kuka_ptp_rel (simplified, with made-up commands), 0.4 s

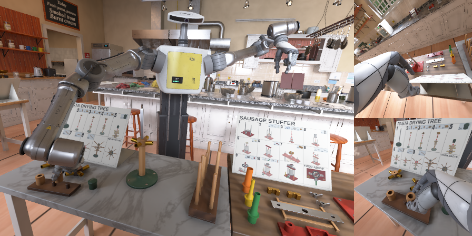R joints 61 54 -107 40 -79 96 26, 488 -587 66, -17 -55 -82, -95 30 0, 11, tips 15 31 134, 17 69 135, 7 47 73, -11 43 65. L joints 92 122 -75 122 -79 64 -156, 427 421 504, 0 0 -100, -100 0 0, 24, tips 14 -23 134, 17 -78 135, 7 -47 80, -11 -43 71. Torso joints 795. Base. Camera 1129 -312 471, -93 26 -27, 25 97 6

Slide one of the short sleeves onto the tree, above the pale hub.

R: PTP_REL {A1 6.56, A2 7.54, A3 0.41, A4 11.40, A5 -0.24, A6 5.10, A7 4.87}
R: GRIP(0.0)
R: SET_thumb({thumb_x 0.2, thumb_y -1.1, thumb_z -0.1})
R: SET_middle({middle_x 0.1, middle_y 0.1, middle_z -3.9})
R: SET_ring({ring_x 0.0, ring_y 0.8, ring_z -2.8})
L: PTP_REL {A1 -0.01, A2 -0.06, A3 0.00, A4 -0.05, A5 -0.01, A6 0.01, A7 0.00}
L: GRIP(24.0)
